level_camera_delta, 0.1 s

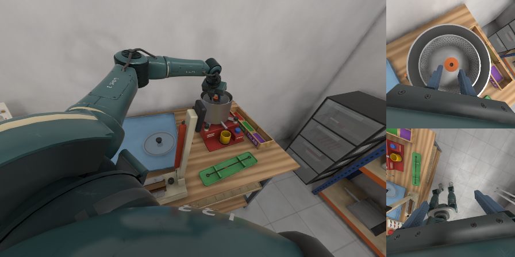R 365 33 58, 0 100 0, 77 0 -63, 110. L 123 360 633, 22 89 41, 88 0 -48, 37. Base. Head 39 43. Camera 1421, 0 68 73, 100 0 0

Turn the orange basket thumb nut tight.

R502501500500500500500 L518500525500500500500 B500500500 E500500
